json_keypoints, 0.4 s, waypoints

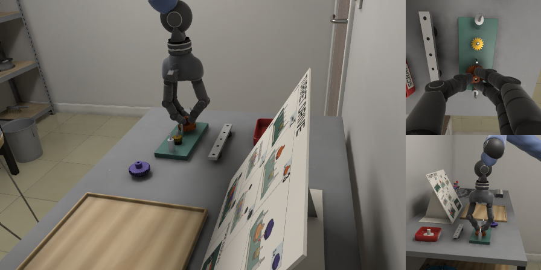R 753 44 881, 0 -1 -100, -93 36 0, 0, tips 0 -12 176, 15 11 177, -15 11 177. Base. Camera 796 -805 1282, -1 88 -48, 100 -4 -8
{"arm": {"points": [753.3, 45.2, 1001.3, 762.8, 40.4, 881.4, 744.1, 47.7, 881.3], "thumb": [0.0, -11.6, 175.6], "index": [15.2, 11.2, 177.3], "middle": [-15.2, 10.9, 177.5]}, "base": [0.0, 0.0, 0.000]}

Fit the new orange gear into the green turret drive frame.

{"arm": {"points": [753.2, 47.0, 989.3, 762.8, 42.4, 869.4, 744.2, 49.7, 869.3], "thumb": [0.0, -3.2, 171.9], "index": [15.2, 5.3, 175.2], "middle": [-15.2, 5.6, 175.2]}, "base": [-0.9, -0.1, 0.000]}
